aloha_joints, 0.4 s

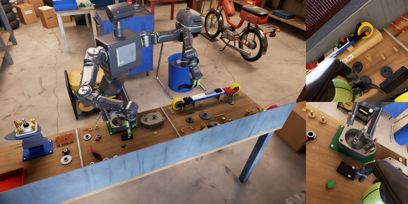R joints 69 42 -68 73 89 -102 -116, 500 -289 121, 25 -19 -95, -81 51 -31, 57, tips 15 11 125, 24 83 126, 7 83 126, -10 40 66, -21 39 60. L joints 100 64 -102 109 72 -53 37, 520 262 223, 0 -1 -100, -97 26 0, 0, tips 15 -42 124, 24 -53 126, 6 -54 125, -10 -43 56, -22 -41 51. Torso joints 440. Base. Camera 1255 -774 1089, -57 52 -64, 66 75 1
[1.742, 1.112, -1.784, 1.895, 1.257, -0.931, 0.647, 0.00, 0.015, -0.042, 0.124, 0.024, -0.053, 0.126, 0.006, -0.054, 0.125, -0.010, -0.043, 0.056, -0.022, -0.041, 0.051, 1.198, 0.726, -1.191, 1.282, 1.552, -1.786, -2.033, 0.59, 0.015, 0.011, 0.125, 0.024, 0.083, 0.126, 0.007, 0.083, 0.126, -0.010, 0.040, 0.066, -0.021, 0.039, 0.060, 0.440, 0.000, 0.000, 0.000]

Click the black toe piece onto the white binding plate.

[1.742, 1.112, -1.784, 1.893, 1.258, -0.930, 0.646, 0.00, 0.018, -0.059, 0.118, 0.021, -0.044, 0.122, 0.005, -0.047, 0.121, -0.010, -0.043, 0.056, -0.021, -0.041, 0.051, 1.146, 0.702, -1.275, 1.102, 1.774, -1.858, -2.234, 0.59, 0.015, 0.011, 0.125, 0.023, 0.083, 0.126, 0.007, 0.083, 0.126, -0.010, 0.040, 0.066, -0.021, 0.039, 0.060, 0.440, 0.000, 0.000, 0.000]
